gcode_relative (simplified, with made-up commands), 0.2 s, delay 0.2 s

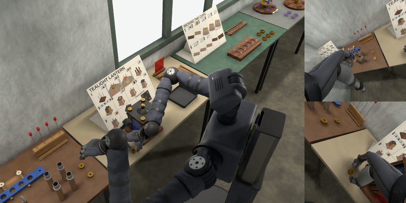R 475 53 30, -1 0 -100, 100 5 -1, 33, tips 15 23 124, 24 71 125, 7 71 125, -10 39 65, -21 39 59. L 443 343 347, 0 0 -100, -100 0 0, 96, tips 15 12 123, 21 -106 124, 4 -106 125, -13 -107 122, -28 -104 102. Base. Camera -26 826 1287, 32 -64 -70, -90 -45 0

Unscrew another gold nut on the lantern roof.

T1 G91 G1 X4.1 Y-5.5 Z52.8 A-0.3 B-0.2 C-17.8 S33.5
